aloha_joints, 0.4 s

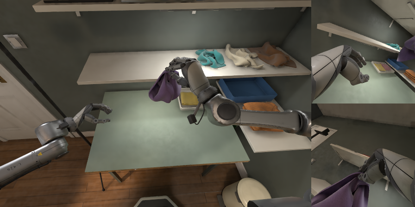R joints 40 63 -66 132 -60 -49 115, 542 -84 1328, 79 51 -34, 29 18 94, 0, tips 16 38 135, 25 53 135, 7 54 137, -11 52 131. L joints 6 63 -43 118 22 -2 89, 529 207 1081, 9 -87 -49, -98 0 -17, 33, tips 15 -26 134, 25 -75 136, 7 -75 135, -11 -76 131. Torso joints 928. Base. Camera 132 -4 1623, 65 -4 -76, -6 -100 0
[0.109, 1.104, -0.749, 2.053, 0.384, -0.029, 1.562, 0.32, 0.015, -0.026, 0.134, 0.025, -0.075, 0.136, 0.007, -0.075, 0.135, -0.011, -0.076, 0.131, 0.699, 1.104, -1.155, 2.307, -1.047, -0.853, 2.012, 0.00, 0.016, 0.038, 0.135, 0.025, 0.053, 0.135, 0.007, 0.054, 0.137, -0.011, 0.052, 0.131, 0.928, 0.000, 0.000, 0.000]

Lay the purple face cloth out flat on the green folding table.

[0.109, 1.104, -0.749, 2.053, 0.384, -0.029, 1.562, 0.32, 0.015, -0.026, 0.134, 0.025, -0.075, 0.136, 0.007, -0.076, 0.136, -0.011, -0.075, 0.131, 0.673, 1.106, -1.166, 2.311, -1.072, -0.808, 2.030, 0.00, 0.018, 0.054, 0.130, 0.023, 0.045, 0.132, 0.006, 0.048, 0.134, -0.011, 0.052, 0.131, 0.928, 0.000, 0.000, 0.000]
